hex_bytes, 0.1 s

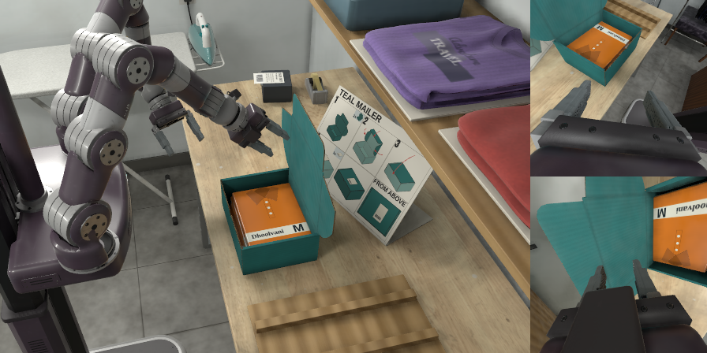R 28 856 1107, 71 68 18, -66 73 -17, 50. L -232 989 1273, 52 61 -60, -77 3 -64, 94. Base. Camera 1186, 0 66 75, 100 0 0

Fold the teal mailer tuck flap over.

7F36E07D587F7F680F779800800800800800800000800800800
